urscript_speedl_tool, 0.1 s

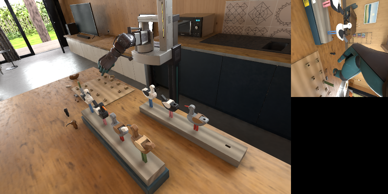R -296 382 903, -53 76 38, -53 5 -85, 9, tips 15 27 122, 15 67 123, 6 36 87, -9 31 78, -18 32 70. Base. Camera 1541, -6 54 84, 99 11 0

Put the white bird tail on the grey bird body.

speedl(in_tool([0.008, 0.002, -0.005, 0.00, 0.00, 0.00]), a=5)
rq_move(229)
set_thumb([0.000, 0.000, 0.000])
set_index([0.000, 0.000, 0.000])
set_middle([0.000, 0.000, 0.000])
set_ring([0.000, 0.000, 0.000])
set_little([0.000, 0.000, 0.000])
set_base([0.023, -0.310, 0.01])
